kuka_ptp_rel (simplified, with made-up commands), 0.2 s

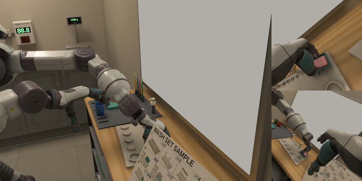R joints 116 102 -82 132 99 -30 -4, 568 -373 349, 39 25 -88, 75 46 47, 119, tips 21 -14 152, 30 130 154, 6 130 154. L joints 117 0 -111 70 57 -64 86, 853 -208 60, 0 2 -100, -100 -3 0, 52, tips 22 -20 153, 34 -92 155, 9 -92 154. Torso joints 434. Base. Camera 613 -1239 762, 14 92 -36, 98 -17 -5

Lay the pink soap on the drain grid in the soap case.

L: GRIP(59.7)
L: SET_thumb({thumb_x 0.0, thumb_y -1.0, thumb_z 0.0})
L: SET_index({index_x 0.0, index_y -2.3, index_z 0.0})
L: SET_middle({middle_x 0.0, middle_y -1.5, middle_z 0.0})
